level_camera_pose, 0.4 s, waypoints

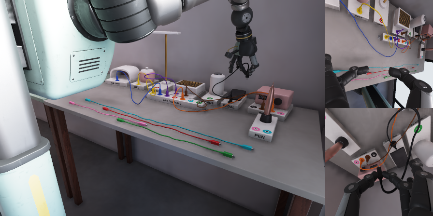R 366 204 882, 31 93 19, -48 -2 88, 5, tips 0 -10 144, 23 77 146, 0 13 147, -23 76 146. L -276 157 1057, 55 83 1, 73 -48 -48, 40, tips 0 30 129, 23 -103 129, 0 -28 131, -23 -102 130. Base. Camera 1180, 0 39 92, 100 1 0
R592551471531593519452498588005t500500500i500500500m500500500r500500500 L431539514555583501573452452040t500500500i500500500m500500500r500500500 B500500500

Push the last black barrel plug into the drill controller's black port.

R598566468532593520453497588000t500512495m500479491 L431539514555583501573452452041t500500501i500501500
